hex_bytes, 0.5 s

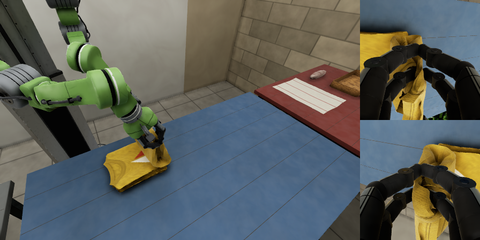R -70 415 364, 32 92 24, -74 40 -54, 0, tips 18 -3 147, 18 6 147, -18 8 147, -18 -10 148. L -172 416 505, 38 91 16, 74 -40 54, 0, tips 18 3 146, 18 -6 148, -18 -9 148, -18 8 148. Base. Camera 612, 2 67 74, 100 -2 0

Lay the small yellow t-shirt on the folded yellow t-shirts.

811AB287F8007F57E9FFF80080080080080080080080080080080080080155A87A83A7C37E0FFF800800800800800800800800800800800800800800800
